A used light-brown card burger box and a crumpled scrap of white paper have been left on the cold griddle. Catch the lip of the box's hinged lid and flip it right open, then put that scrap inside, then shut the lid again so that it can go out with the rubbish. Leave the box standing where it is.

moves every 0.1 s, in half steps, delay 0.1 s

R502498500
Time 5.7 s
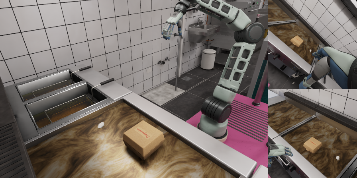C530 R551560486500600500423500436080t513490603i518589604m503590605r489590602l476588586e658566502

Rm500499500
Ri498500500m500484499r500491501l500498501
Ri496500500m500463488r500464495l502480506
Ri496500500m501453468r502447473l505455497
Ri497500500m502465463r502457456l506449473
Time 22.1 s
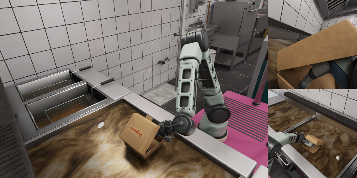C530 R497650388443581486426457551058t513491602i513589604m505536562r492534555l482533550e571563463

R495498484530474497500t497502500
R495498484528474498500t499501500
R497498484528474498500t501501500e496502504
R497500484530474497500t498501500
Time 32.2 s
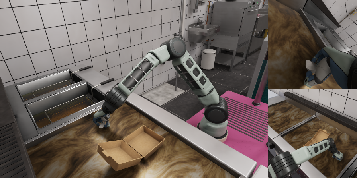C530 R449658426500600500406500534018t513514591i515552592m505537562r492534555l482533550e549577485

Rm500500497l501500498
Rt500502500r500500498l501500498
Rm500500497r500500498
Rl500500498
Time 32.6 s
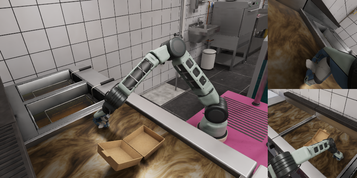C530 R449658426500600500406500534016t514516590i515553592m505537558r492533552l483533547e549577485

R504490500m500500498r500501498
R504470500t499502499l500501499
R504450500500498500500i501494497m500500499l500501499
R506436497r499501499
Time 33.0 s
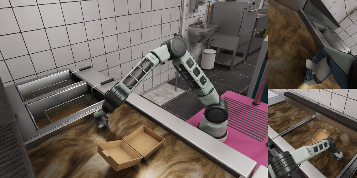C530 R449656426500600500406500534016t514516591i515554592m505537556r492534550l482533546e550576484

R517434490500492500500e526484504
R536440479500482502500m500500499e537478511
R552452471500472502500r500501499l500501499
R559462465500466500500
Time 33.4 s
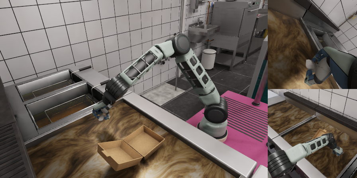C530 R452643424500600500404500527016t514516591i515554592m505537555r491535549l482534545e556572485

R563472462500464500500t499502499
R565482460500464500500e539482515
R565486460500464500500e534486519
R563490462500466500500e530490520
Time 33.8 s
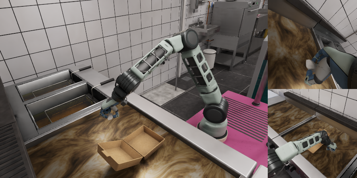C530 R465638416500600500400500501016t513516591i515553592m505537555r491536549l482535544e566567488

R563494462500466500500
R565496462500464500500
R563498462500464500500
R565498462500464500500e503506534
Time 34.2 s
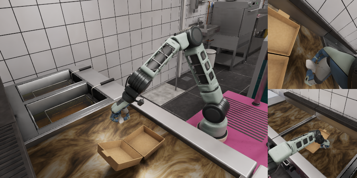C530 R479637408499600501403500475016t513516591i515553592m505537555r491536549l482535544e573565491

R563498462500464498500
R563496462498464498500
R563496460498464500500
R559498465500468500500
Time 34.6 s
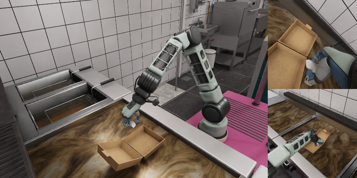C530 R492637399500600500414500450016t513516591i515553592m505537555r491536549l482535544e572567498

R552498469500472500500e476518524
R538498479500480500500e478518520
R525498488500486500500e485512513
hold
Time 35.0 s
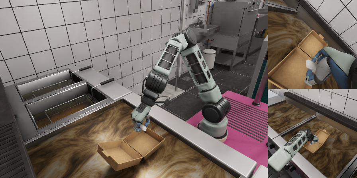C530 R503637393499600500426500433016t513516591i515553592m505537555r491536549l482535544e568570503

hold
R502498500
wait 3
R502500500
hold
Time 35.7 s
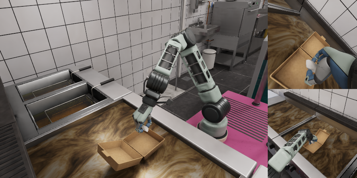C530 R504637392499600500428500431016t513516591i515553592m505537555r491536549l482535544e568570504

hold
hold
R502516498
R502536498
R504552498500500498500
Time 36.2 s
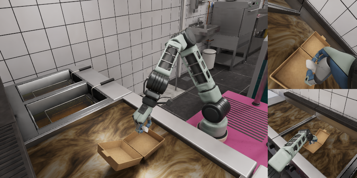C530 R504639392499600500428500431016t513516591i515553592m505537555r491536549l482535544e568570503

R504560498
R502554498e492498481
R502544498e493498485
R502532500e495498486
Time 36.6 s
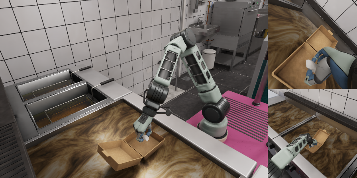C530 R504651391501600500428500431016t513516591i515553592m505537555r491536549l482535544e566570499

R502522500i501495498e499498490
R502510500t500501500i500498499e499498494
Rt500499500i500501500e500500498
Rt500497500i500502500
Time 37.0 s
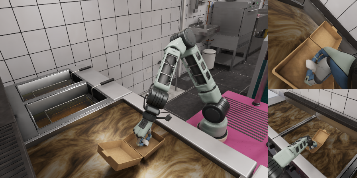C530 R504657391501600500428500431016t513516591i515554592m505537555r491536549l482535544e565569497

Rt499496500i500503500
Rt498495500i500504500
Rt499493502i498513499m500500503r500498502l500500501
Rt500496500m500500505r500499504l500498504
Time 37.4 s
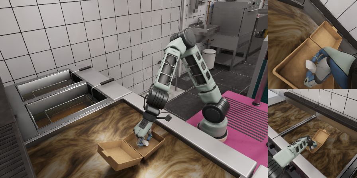C530 R504657391501600500428500431022t512512591i515557593m505537555r491536549l482535544e565569497

Rt501500499m500500505
Rm500500504r500500503l500500502
Rm500500503l500500501
Rt500501500r500500502l501500501
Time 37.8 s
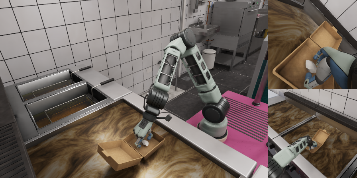C530 R504657391501600500428500431030t513510591i513568592m505537560r492534553l482533548e565569497

Rl500500501
Ri500499500r500500502l500500501
Rl500500501
R502494502
R502474502
R502452500
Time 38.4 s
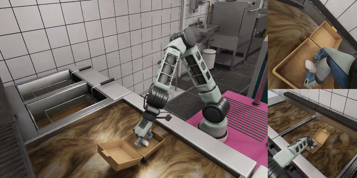C530 R504656391501600500428501431029t513511591i513568592m505537562r492534555l482533549e566569497

R502434500e506504522
R504426500e504504524
R502422500e504504520
R500424498502500500500t500503500i500496500l501499501e501504510
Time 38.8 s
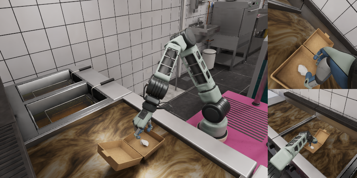C530 R504642391500600500428500431029t513511591i513568592m505537562r492534555l482533549e567570502

R487424485506502496500t500504499i500496499l501499500e483504487
R471428468511502491500t501511498i501490497m500500498r500500498l500500498e464504457
R454446454517502485500t501504500i501495500m500500501r500499500l500501500e457500417
R443462445521504482500t501502501i500496501m500500501l500500501
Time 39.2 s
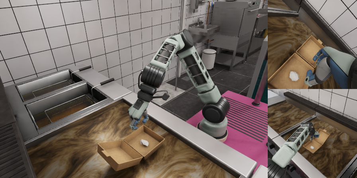C530 R499626387505600506427508432018t513518590i514560590m505537561r492534554l482533549e563571499

R438474437523504482500t501504501i500497502r500500501e413536395
R434488435525504482500t500502499i501494498m500500499r500500499l501500500e398556390
R430498434524504480500t500502500i500498500m500499500r500501500e405566374
R430500430526504480500t500502499i501496499e417574355
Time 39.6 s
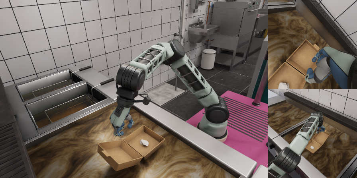C530 R485622374520595523428530438013t514521590i515555590m505537562r492534555l482533550e546578476

R430506432526504480500t500499500i500501501m500500501r500500501e430586339
R438514437525504482500t500503499i500497499m500501500e450590340
R445520444521504484500t500501501i499502501
R456520456517502487500
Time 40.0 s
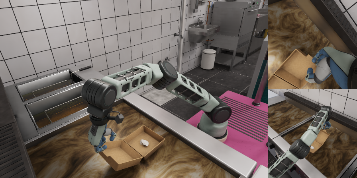C530 R470624360535585539432552447010t514522590i515554591m506537562r492534556l483533550e530596443

R469518469513502491500
R483510483508502495500i500501500
R496502494
hold
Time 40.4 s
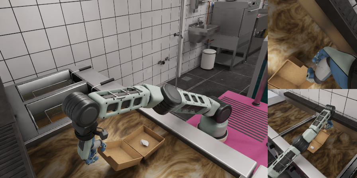C530 R464627354541579544435560453011t514523591i514556592m506537562r492534556l483533550e530613416

R502496502
hold
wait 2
R500496504
hold
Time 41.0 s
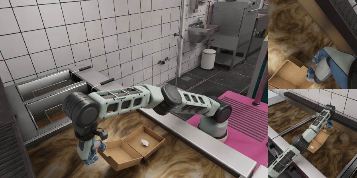C530 R465627354541580545435560453011t514523591i514556591m506537562r492534556l483533550e530613415

R500496504
hold
hold
R509516507502500498500i500499500
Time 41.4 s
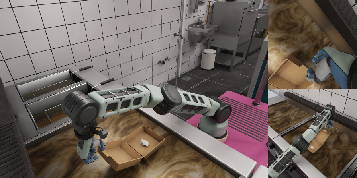C530 R464627355541580545435560453011t514523591i514556591m506537562r492534556l483533550e530613415

R515532515503500494500t501501500i500499500
R518528523t501503499i501497499m500500499r500500499
R522518518t500501500i500499500m500499500
R515506513t500502499i500498499m500499499
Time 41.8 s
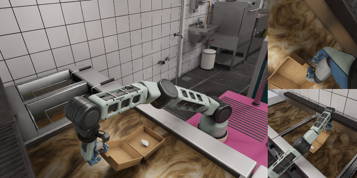C530 R466633358543577546437563454010t514524591i515555591m506537562r492534556l483533550e527609425

Rt500502499i500498499m500500497r500500498l500500498
Rt500499500i500500501m500500501r500500501l500500501
R502496500t500502500i500497501r500500501
Rt500503501i500496501l500500501
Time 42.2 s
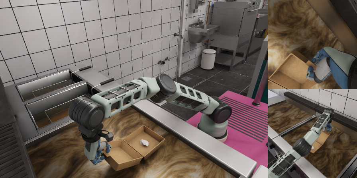C530 R468634359543578546437562454006t515526590i515553591m506537560r492534554l483533549e527606430

Ri500495500
R502498502t500503500i501495500
Rt500503500i501495500
Ri501495500
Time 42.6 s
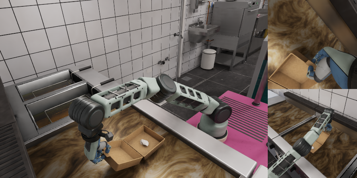C530 R468634359543578546437562454001t515528591i515549592m506536563r492534556l482533550e527606430

Rt500503500i500495500
Rt500504500
Rt500501499i500499499m500500499
Rt501502497i501497497m500500498r500500498l500500498
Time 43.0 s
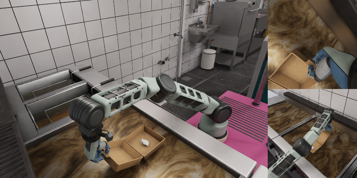C530 R468634359543578546437562454000t514531591i516544593m506536563r492534556l482533550e527606430

Rm500500497
Rt501504498i501496498m500500497r500500497l500500498e492512501
Rt500504499m500500497l500500498e486518501
Rr500500498e486518503
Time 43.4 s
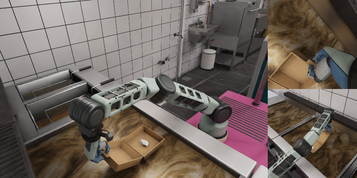C530 R468634359543578546437563454000t515530590i516543591m506536559r492534553l482533548e526607430

R506490501496500504500m500500498r500501498l500501498
R509480507491500509500
R515466513485500515500
R520460518482500520500
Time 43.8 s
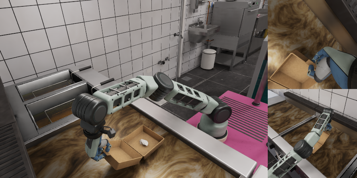C530 R469631360540581542434557451000t515531590i516544592m506536557r492534551l482534546e525607435

R524458522478502522500
R526458524478502524500
R530460526478500524500
R532462527478500522500
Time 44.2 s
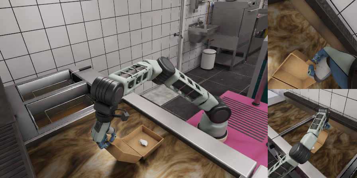C530 R473623364525592529426538444000t515531590i516543592m506536557r492534551l482534546e530594454

R533464531476502522500
R535470531476502522500
R537474533478500522500e552460586
R537476533478500522500e555464582
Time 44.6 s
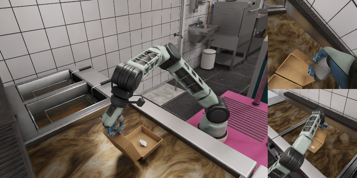C530 R480617370509599512421515440000t514531590i517543591m506536557r492534551l482534546e540582473

R535480531478500522500e561464575
R535486529478500524500e566466569
R533490529478500524500e568468562
R533492529478500522500e573470554
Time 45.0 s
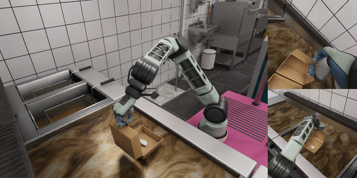C530 R486614376492600496421491440000t514531590i517543591m506536557r492534551l482534546e553574489

R533494529478500522500e578468547
R532496527478500524500e585468537
R532498527478502524500e596464522
R532500527478502524500e601464509
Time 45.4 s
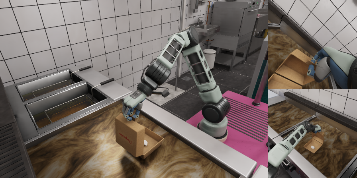C530 R492614382475594479424467443000t514531590i517543591m506536557r492534551l482534546e571567499

R526502524482500520500e586472501
R522502518487498515500
R515504511491500509500e543486492
R508502503
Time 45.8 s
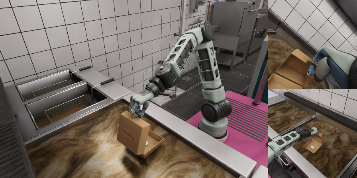C530 R497615386463587468430451448000t514531590i517543591m506536557r492534551l482534546e589561500

Rt501502499i500499499
Rt500501500i500499500
Rt500498500i500501500
Rt500497500i500503500
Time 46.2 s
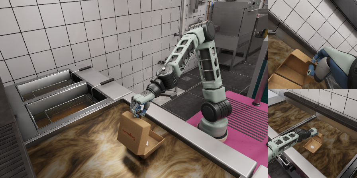C530 R497615386462587467430450449000t515531591i516543592m506536557r492534551l482534546e592560499

Rt500496500i500504500
Rt500495500i499508500m500500501r500500501l500500501
Rt500498500m500500503r500500502l500499502
Rm500500504r500500503l500499503
